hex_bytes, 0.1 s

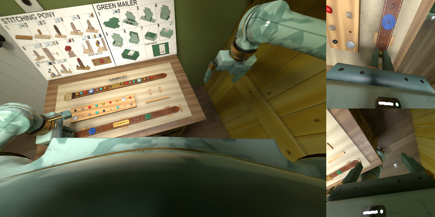R 242 370 299, 0 100 -1, 100 0 -1, 110. L -420 499 96, 0 100 0, 28 0 -96, 12. Base. Camera 1398, 0 91 40, 100 0 0

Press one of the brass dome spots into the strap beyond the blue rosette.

800800800800800800000800800800800800800FF2800800800
